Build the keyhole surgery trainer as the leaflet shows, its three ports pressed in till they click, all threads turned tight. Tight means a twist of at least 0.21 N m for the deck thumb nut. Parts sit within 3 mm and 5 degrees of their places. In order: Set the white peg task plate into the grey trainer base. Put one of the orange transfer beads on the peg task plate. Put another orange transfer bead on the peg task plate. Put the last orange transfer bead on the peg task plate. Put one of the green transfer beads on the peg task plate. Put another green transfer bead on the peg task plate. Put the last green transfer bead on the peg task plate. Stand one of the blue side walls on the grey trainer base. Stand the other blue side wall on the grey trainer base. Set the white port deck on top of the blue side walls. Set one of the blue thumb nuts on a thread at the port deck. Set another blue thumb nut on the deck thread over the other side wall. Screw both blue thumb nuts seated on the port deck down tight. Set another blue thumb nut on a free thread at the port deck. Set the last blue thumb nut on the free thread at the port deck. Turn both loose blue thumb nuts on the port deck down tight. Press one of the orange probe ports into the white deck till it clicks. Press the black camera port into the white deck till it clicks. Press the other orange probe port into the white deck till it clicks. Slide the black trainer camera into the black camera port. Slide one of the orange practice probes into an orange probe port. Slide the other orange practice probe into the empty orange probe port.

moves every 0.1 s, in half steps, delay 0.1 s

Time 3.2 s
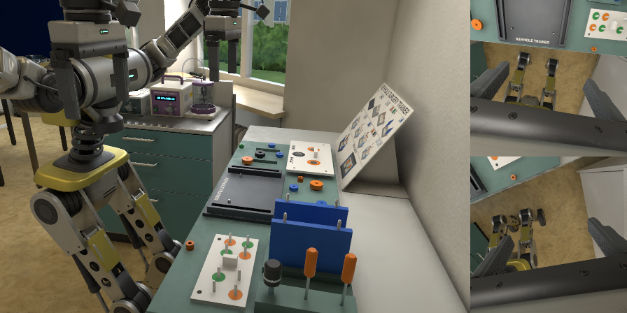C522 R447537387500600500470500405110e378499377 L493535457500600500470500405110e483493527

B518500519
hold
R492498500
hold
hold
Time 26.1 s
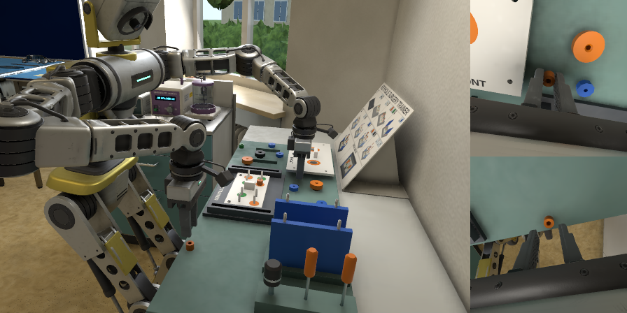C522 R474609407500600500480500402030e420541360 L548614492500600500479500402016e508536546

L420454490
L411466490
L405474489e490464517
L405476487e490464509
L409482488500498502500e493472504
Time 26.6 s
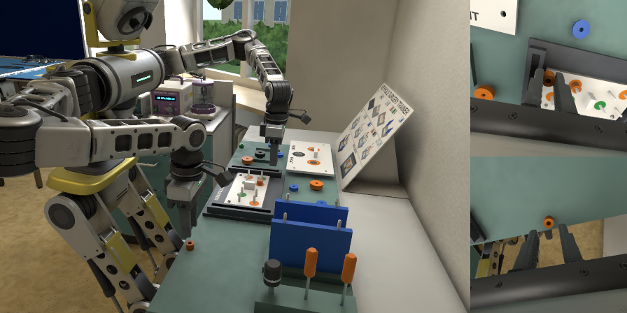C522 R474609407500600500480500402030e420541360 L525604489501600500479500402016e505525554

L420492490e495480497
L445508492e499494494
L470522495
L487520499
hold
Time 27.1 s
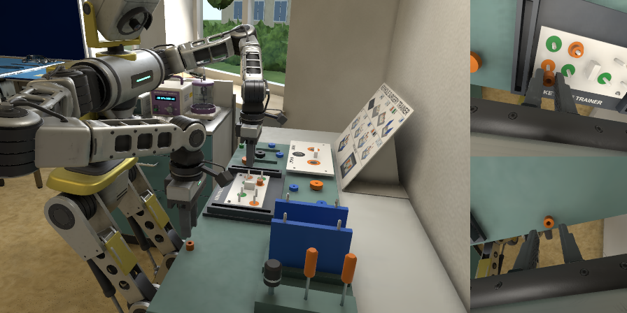C522 R474609407500600500480500402030e420542360 L509605487500600500480500402016e504522553

L500500500
hold
hold
L500506500
L500514500
L500522500
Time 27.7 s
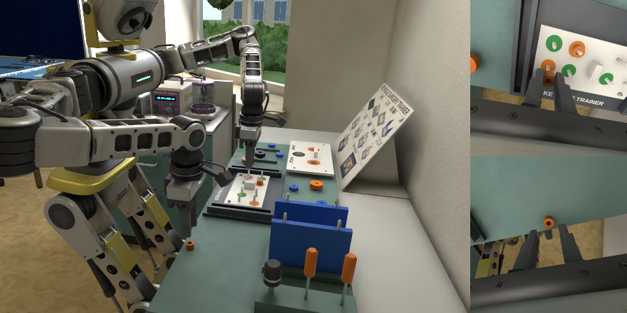C522 R474609407500600500480500402030e420541360 L509606487500600500480500402016e504522553

L500526500
L500526500
L500522500
L500522500
L500520500
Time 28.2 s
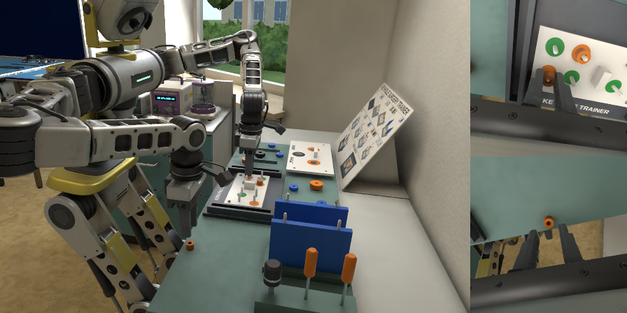C522 R474609407500600500480500402030e420541360 L509613487500600500480500402016e505525552

L500512500
hold
hold
R502518500 L500500500500500500510
R501536498
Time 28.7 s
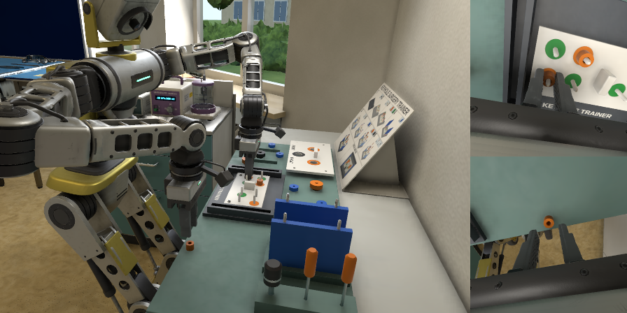C522 R474609407500600500480500402030e420541360 L509615487500600500480500402019e506527551

R501544498
R500542500
R500532500
R500522500
hold
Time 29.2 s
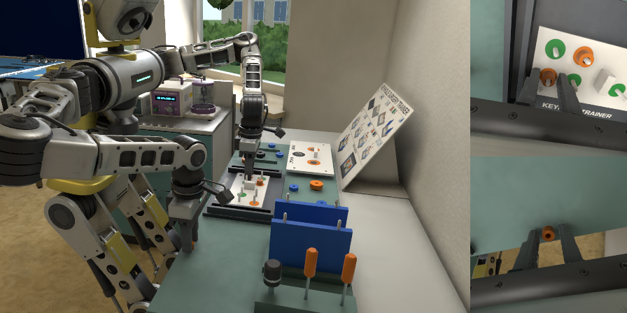C522 R474619407500600500480500402030e422545360 L509615487500600500480500402026e506527551

hold
hold
R500500500500500500470
hold
hold
hold
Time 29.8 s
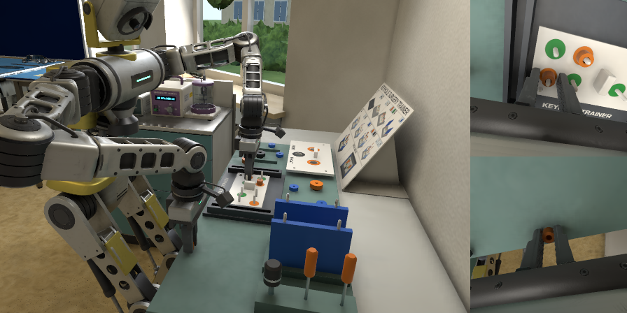C522 R474620407500600500480500402017e422545361 L509615487500600500480500402026e506527551

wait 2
R506480507 L500480500
R512462516 L501458504
R531454536e546480512 L500438518e486462530
R550458556 L497432540500500500504e478458548
R563464569 L497450566e472472574
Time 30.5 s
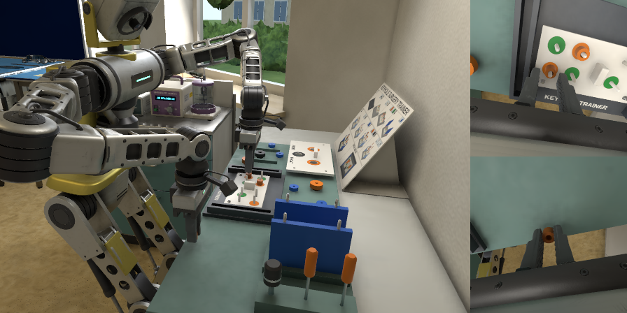C522 R479612412500600500480500402017e432542363 L509605490500600500480500402026e503520558

R565472575 L494480590e468492590
R567474577 L495500600e463504595
R567474575 L495510602e458514592
R567474575 L495514600e451530598
R567476575 L493516600e443544598
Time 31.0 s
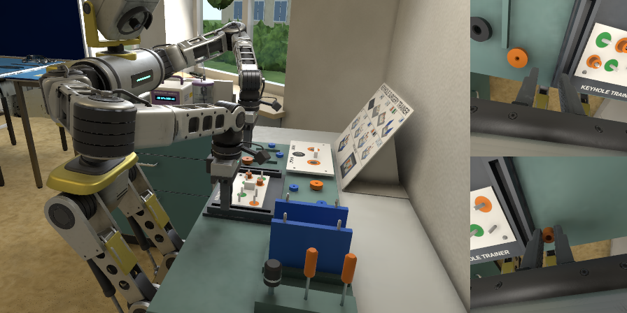C522 R497604432500600500480500402017e456539377 L508602514500600500480500402030e492522583

R564484571 L493516600e435554591
R556494565 L495514602e425556585
R539514544 L495514602e415544577
R522528524 L495514600e413544566
R508522508 L494514598e410548556
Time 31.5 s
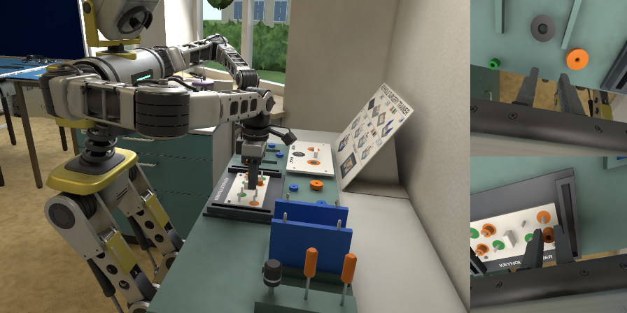C522 R511604448500600500480500402017e469540391 L506606542500600499480499402030e471536606

L494514598
L496512579
R500502498 L497508556
L498504527
L500500508
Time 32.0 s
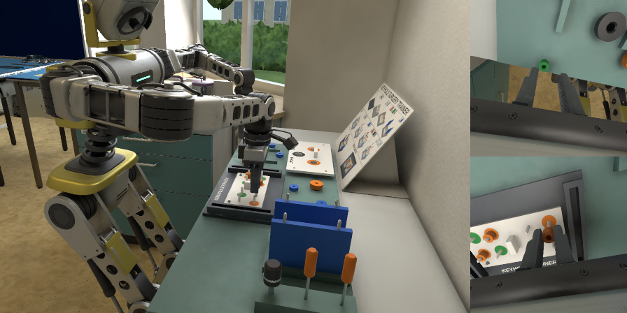C522 R511606449500600500480500402017e469540391 L505609562500600500480500402030e454543613

hold
hold
R500506500
R500514500
R500522500
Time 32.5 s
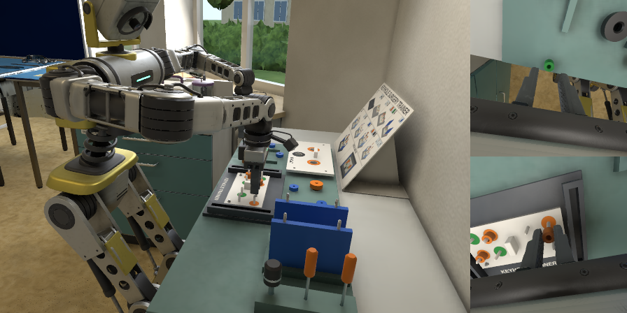C522 R511607449500600500480500402017e469541391 L505608562500600500480500402030e455543613

R500524500
R500524500
R500522500
R500522500
R500520500
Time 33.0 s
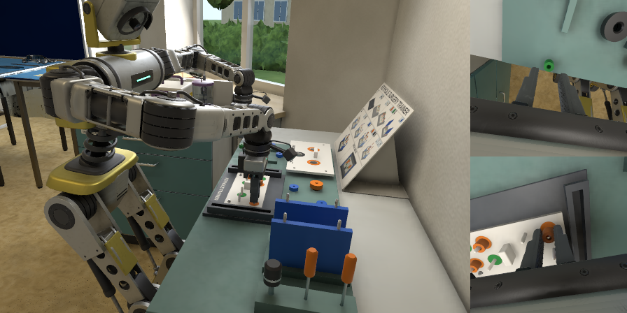C522 R511613449500600500480500402017e469544392 L505608562500600500480500402030e455543613

R500512500
hold
hold
R500500500500500500510 L502518500
L502536500
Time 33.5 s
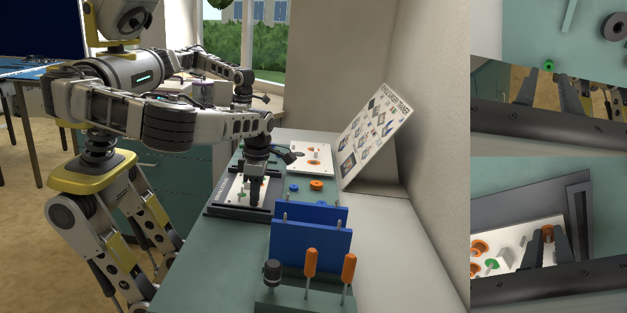C522 R511615449500600500480500402027e469545392 L505610562500600500480500402030e455543613

L500546500
L500544500
L500532500
L500520500
L500510500
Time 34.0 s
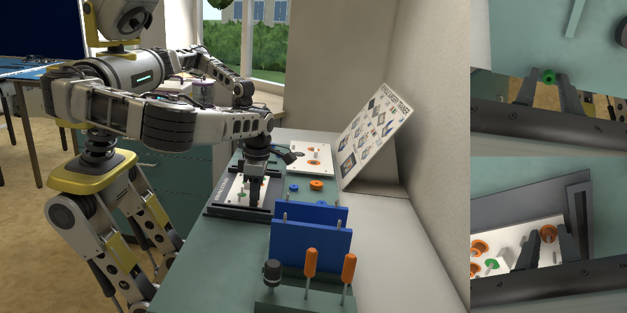C522 R511615449500600500480500402027e469545392 L505619562500600500480500402030e458543612

hold
hold
L500500500500500500470
hold
hold
hold
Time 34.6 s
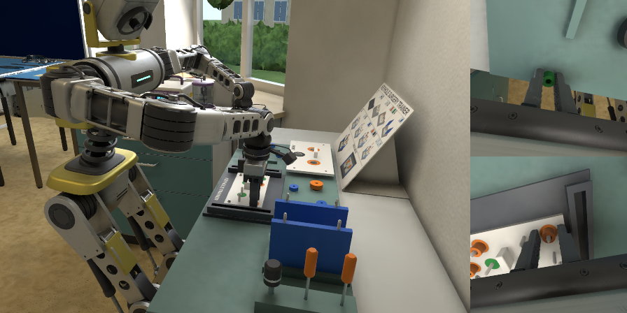C522 R511615449500600500480500402027e469545392 L505620562500600500480500402016e458543612

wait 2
R500480500 L500480492500504500500
R501454496500502500500 L504460481500506500500
R502430481500510500500 L509452453500514500500
R502418463500518500503 L513456425500524500500
R502426438500530500500 L517466408500530500500
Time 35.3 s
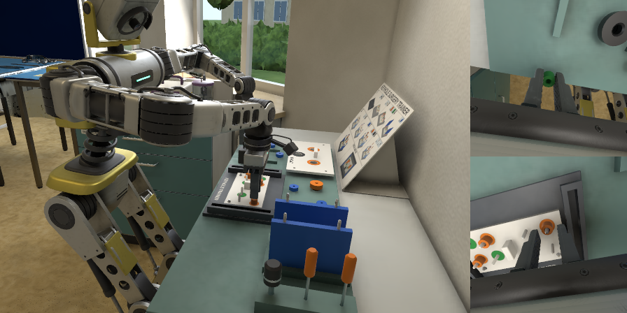C522 R512604446500600500475500403027e467539388 L507612555500600500472500404016e465540609

R505444417500540500500 L518476401500532500500
R504458404500546500500 L518482399500534500500
R505464400500548500500 L518484399498534500500
R505468400500548500500e456482463 L518482399498532500500
R505470398500550502500 L518482401500532500500
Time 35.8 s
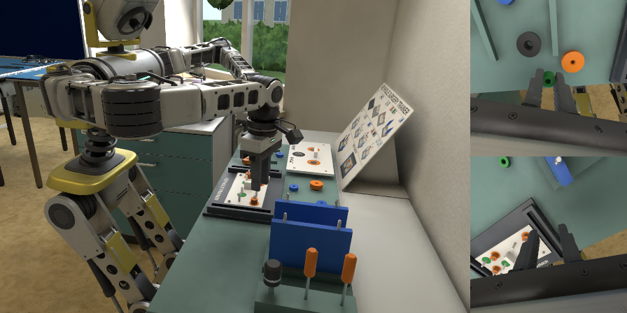C522 R513590423501600500440501420030e455533376 L511606529500600500445500417016e488533592

R505472398500550500500 L518482401500532500500
R505474398500548500500 L518482399498532500500
R505480398498548500500 L518482399498532499500
R506486396498550500500 L518484401500532498500e540486407
R506496396500552500500 L517494408500532500500e532492410
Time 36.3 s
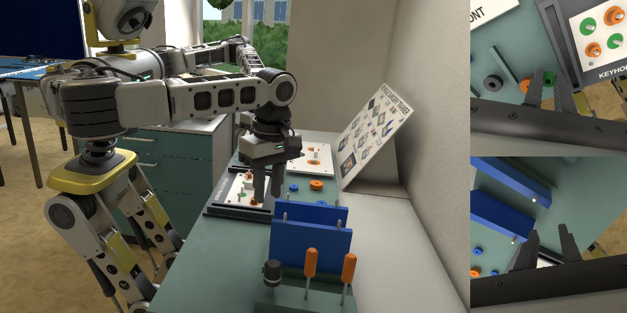C522 R514583395500600500411500455030e446532370 L516601502500600500422500437016e502530568

R505502396500550500500 L517506416500528500500e526504416
R505508396498550500500 L511524440498520500500
R505516398498550500500 L507532468498510499500
R505536406500546500500 L504524489
R506556419500538500500 L501508498500502500500
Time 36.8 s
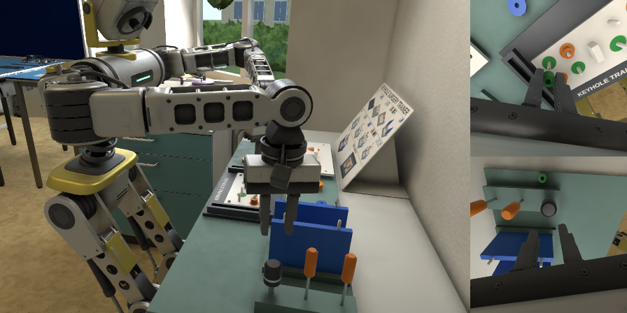C522 R515586367500600500400500501030e444535369 L519605485500600500412500452016e506533554

R503580442498526500500
R502592467498516499500
R502580483500508498500
R502556491500504500500
R501528498
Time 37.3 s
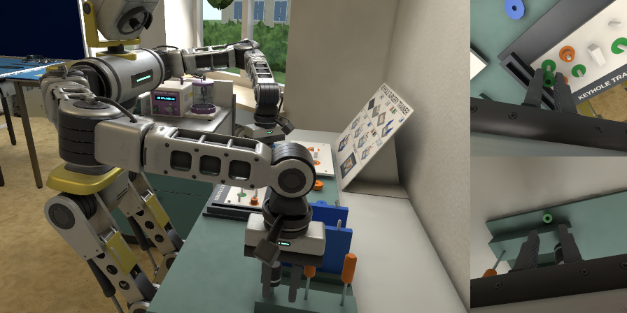C522 R516606355500600500402500520030e446543370 L519606485500600500412500453016e507533554

R500510500
hold
hold
L500508500
L498514499
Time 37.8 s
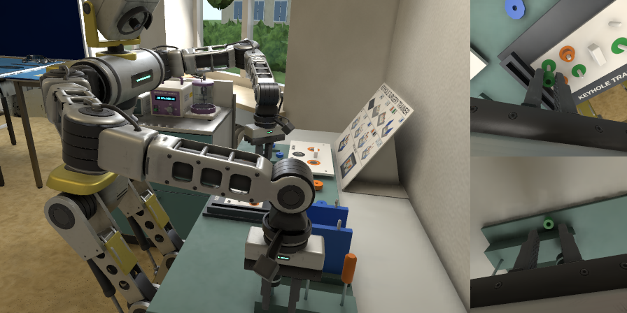C522 R516608355500600500402500520030e446544370 L519606485500600500412500453016e507533554

L498522499
L500526500
L500526500
L500522500
L500520500
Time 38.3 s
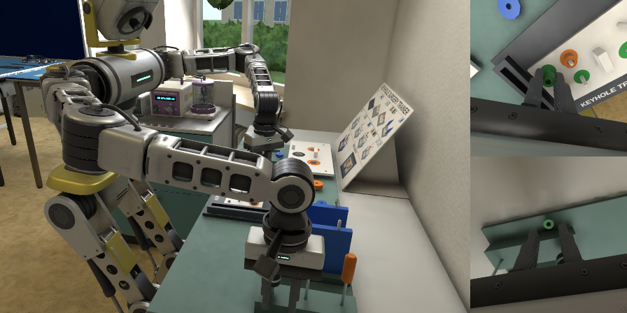C522 R516608355500600500402500520030e446544370 L519612485500600500412500453016e507536553

L500520500
L500512500
L500504500
hold
hold
R500518502 L500500500500500500510
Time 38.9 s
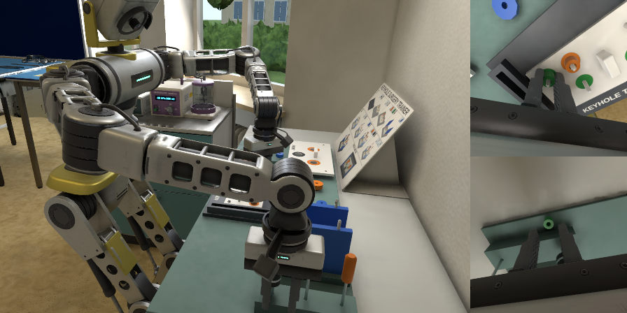C522 R516608355500600500402500520030e446544370 L519615485500600500412500453016e507538553

R500536502
R500546502e505512505
R500544502 L500500500
R500534500
R500522498
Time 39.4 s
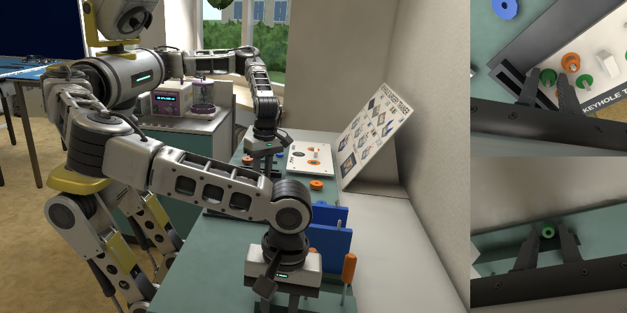C522 R516618356500600500402500520030e447546371 L519615485500600500412500453026e507538553

R500510500
hold
hold
R500498500500500498470
hold
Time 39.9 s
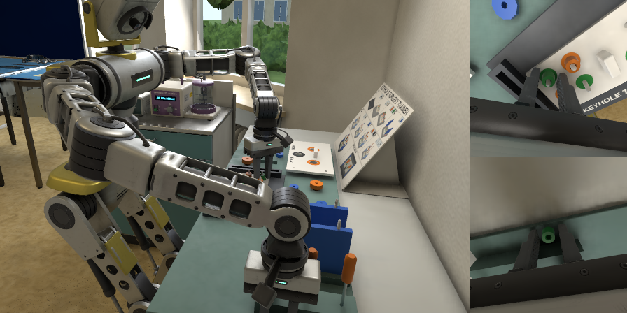C522 R516620356500600500402500520030e448548371 L519615485500600500412500453026e507538553

R500500500500500500500
hold
hold
hold
R500478500 L500476500
R500452500 L500446500e497466503
